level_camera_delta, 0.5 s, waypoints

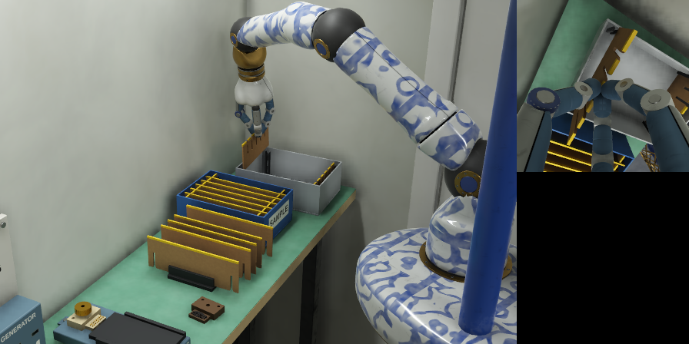R 9 659 1613, 10 97 22, 90 1 -44, 0, tips 0 -11 147, 6 3 146, -6 3 146. Base. Camera 808, 1 43 90, 100 -2 0

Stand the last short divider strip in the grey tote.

R502533504492500504499t500511495i492490494m507492495 B500500500
